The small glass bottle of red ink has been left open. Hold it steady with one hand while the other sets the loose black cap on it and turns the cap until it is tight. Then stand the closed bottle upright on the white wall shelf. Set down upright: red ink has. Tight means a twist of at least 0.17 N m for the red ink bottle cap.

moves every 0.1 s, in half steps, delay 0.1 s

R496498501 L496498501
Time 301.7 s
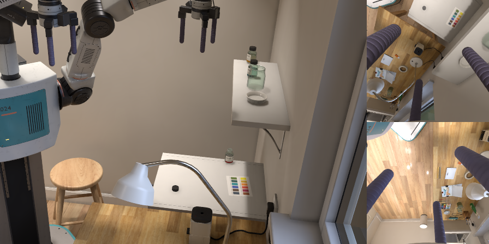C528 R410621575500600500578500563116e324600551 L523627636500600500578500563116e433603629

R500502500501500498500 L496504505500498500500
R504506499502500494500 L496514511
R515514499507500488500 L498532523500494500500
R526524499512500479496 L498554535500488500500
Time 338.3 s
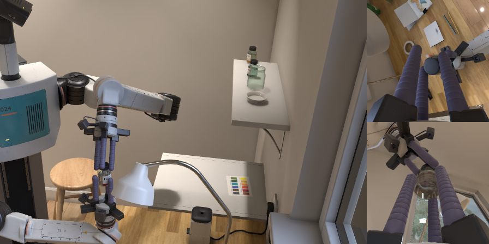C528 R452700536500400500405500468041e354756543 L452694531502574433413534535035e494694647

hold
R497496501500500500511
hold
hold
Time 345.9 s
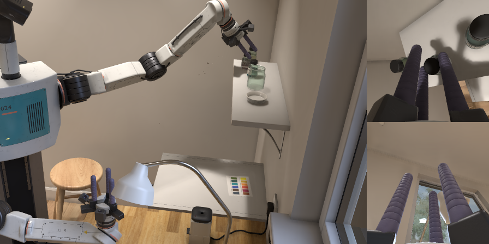C528 R452700536500400499405500468052e354755543 L584657706566575510476534409035e476680717

hold
hold
L496496501500500500524
hold
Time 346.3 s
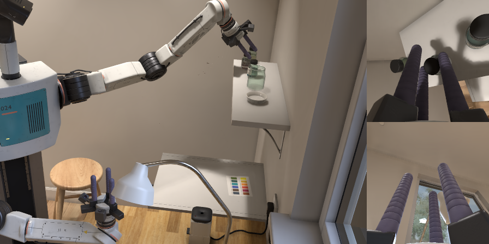C528 R452700536500400500405500468052e354755543 L584657706566575510476534409035e476680717

hold
hold
hold
L492490499
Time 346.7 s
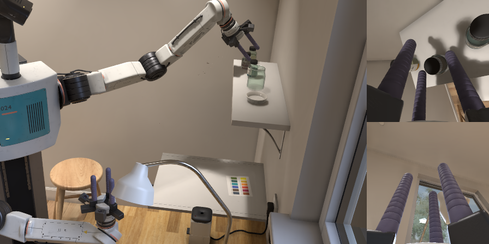C528 R452700536500400500405500468052e354755543 L584657706566575510476533409059e476680717

L482480498
L465464496
L448450496
L429446497
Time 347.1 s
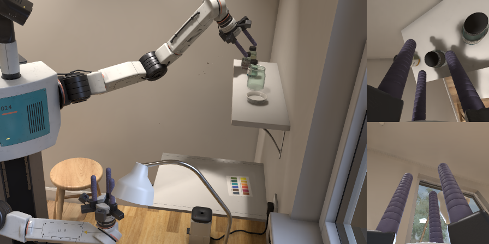C528 R452700536500400500405500468052e354755543 L578650706566574510476534409059e476679717

L412450502
L410462508
L417472510
L437484509
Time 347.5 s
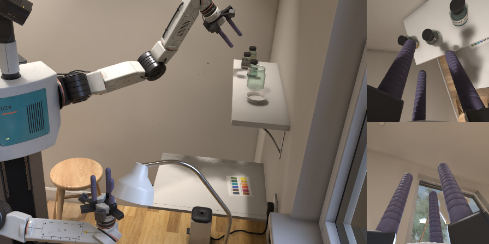C528 R452700536500400500405500468052e354755543 L560642706567574510476534409059e474681719

L460490505
L480494501
L491496501
hold
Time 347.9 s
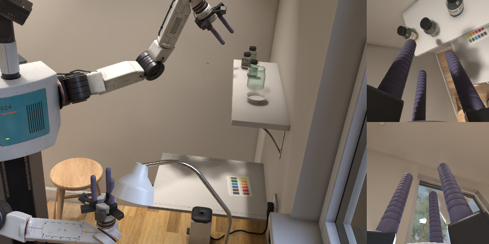C528 R452700536500400500405500468052e354755543 L555641707566574510476534409059e473681721

hold
L494496500
hold
hold
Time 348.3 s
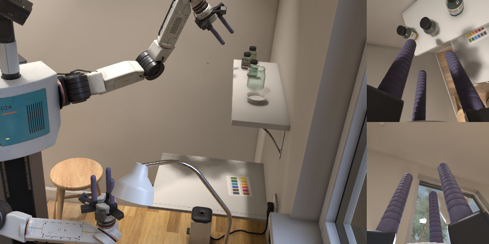C528 R452700536500400500405500468052e354755543 L555641707566575510476533409059e473680721

hold
hold
hold
hold
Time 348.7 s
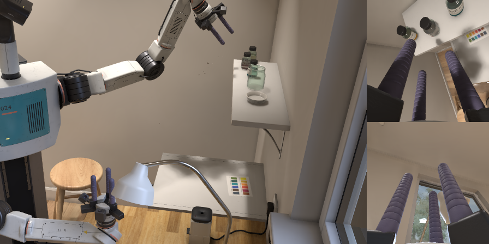C528 R452700536500400500405500468052e354755543 L555641707566575510476533409059e473680721

done
